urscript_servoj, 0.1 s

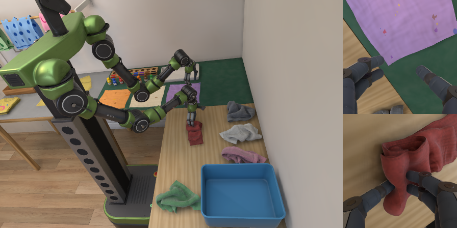R joints -41 32 62 10 -79 146, 513 144 27, -9 -35 -93, -24 -90 36, 15, tips 0 -15 144, 12 18 146, -12 16 146. L joints 22 13 112 -21 -90 -152, 516 435 151, 0 0 -100, 56 83 0, 49, tips 0 34 145, 12 -32 147, -12 -33 147. Torso joints 628. Base. Camera 651 -893 1062, -18 73 -66, 98 9 -17
servoj([-0.7172, 0.5620, 1.0873, 0.1799, -1.3727, 2.5407]) # right
rq_move(224) # right
set_thumb([0.000, -0.015, 0.144]) # right
set_index([0.012, 0.018, 0.146]) # right
set_middle([-0.012, 0.016, 0.146]) # right
servoj([0.3759, 0.2216, 1.9518, -0.3680, -1.5665, -2.6543]) # left
rq_move(155) # left
set_thumb([0.000, 0.034, 0.145]) # left
set_index([0.012, -0.032, 0.147]) # left
set_middle([-0.012, -0.033, 0.147]) # left
set_torso([0.628])
set_base([0.000, 0.000, 0.0000])

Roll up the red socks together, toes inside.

servoj([-0.7301, 0.5553, 1.1055, 0.2124, -1.3400, 2.5412]) # right
rq_move(229) # right
set_thumb([0.000, -0.014, 0.144]) # right
set_index([0.012, 0.015, 0.145]) # right
set_middle([-0.012, 0.016, 0.145]) # right
rq_move(154) # left
set_index([0.012, -0.033, 0.147]) # left
set_middle([-0.012, -0.032, 0.147]) # left
set_base([0.000, 0.000, 0.0005])
